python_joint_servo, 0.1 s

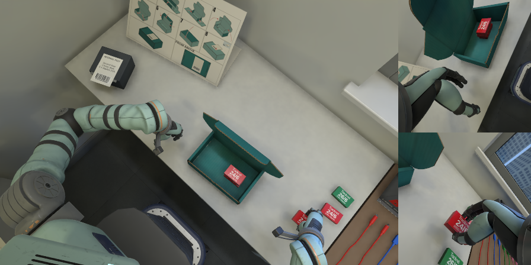R joints 22 37 -9 117 59 -105 60, 488 -277 107, 0 -1 -100, 100 1 0, 33, tips 13 17 104, 18 62 105, 3 63 105. L joints 34 43 -24 125 106 -140 88, 380 198 127, -40 14 -91, -85 31 42, 54, tips 13 -6 105, 18 -73 106, 3 -73 105. Torso joints 255. Base. Camera 262 -49 1058, 21 19 -96, 69 -73 1
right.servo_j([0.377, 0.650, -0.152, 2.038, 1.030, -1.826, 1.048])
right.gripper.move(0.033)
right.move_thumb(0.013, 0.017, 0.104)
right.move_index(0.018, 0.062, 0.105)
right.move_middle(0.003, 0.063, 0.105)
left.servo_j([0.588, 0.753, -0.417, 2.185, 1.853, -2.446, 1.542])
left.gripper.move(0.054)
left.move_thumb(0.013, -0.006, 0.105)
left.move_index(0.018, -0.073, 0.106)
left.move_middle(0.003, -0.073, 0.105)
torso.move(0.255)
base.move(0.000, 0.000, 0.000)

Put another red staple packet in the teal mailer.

right.servo_j([0.405, 0.573, -0.233, 2.141, 1.033, -1.993, 1.206])
right.gripper.move(0.018)
right.move_thumb(0.013, 0.030, 0.101)
right.move_index(0.018, 0.054, 0.103)
right.move_middle(0.003, 0.057, 0.104)
left.servo_j([0.586, 0.751, -0.416, 2.184, 1.851, -2.446, 1.540])
left.move_index(0.018, -0.072, 0.106)
left.move_middle(0.003, -0.072, 0.105)
